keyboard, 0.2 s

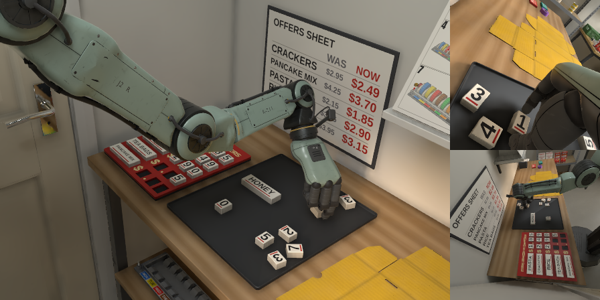R 240 748 947, 1 100 -2, 37 -2 -93, 22, tips 19 27 149, 19 85 150, 8 52 90, -13 48 80. Camera 775, 1 53 85, 100 -2 0

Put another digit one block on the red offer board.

> f2 x8 thumb 0 2 0 index 1 -2 0
